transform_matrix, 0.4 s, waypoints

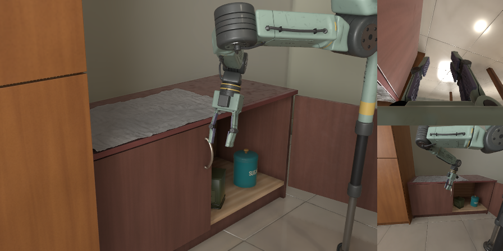R 561 -106 497, 18 31 -93, -90 43 -3, 48. Camera 663 1202 983, 0 -95 -32, -100 0 0
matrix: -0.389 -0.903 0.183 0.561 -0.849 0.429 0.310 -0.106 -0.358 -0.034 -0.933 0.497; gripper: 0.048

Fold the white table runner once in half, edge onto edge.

matrix: 0.014 -0.997 0.075 0.688 -0.971 0.004 0.237 -0.055 -0.237 -0.077 -0.969 0.533; gripper: 0.038
